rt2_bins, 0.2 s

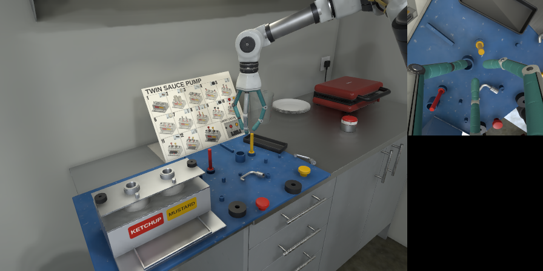R 231 -650 133, 0 0 -100, -66 75 0, 31, tips 0 -22 200, 19 11 199, -19 11 199. Base. Camera 381 203 525, 1 -90 -43, -100 2 -6

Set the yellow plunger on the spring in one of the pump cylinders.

0 119 119 123 128 128 128 209 128 128 128 128 128 128 128 128 128 128 128 128
